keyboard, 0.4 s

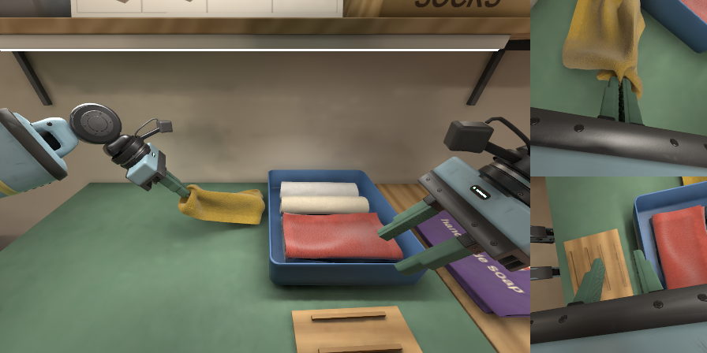R 177 224 169, -57 82 7, 1 -9 100, 40. L -201 293 387, 50 85 18, 39 -3 -92, 3. Base. Head 0 33. Camera 436, 0 55 84, 100 0 0

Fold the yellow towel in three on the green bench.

B -2 5 0.0
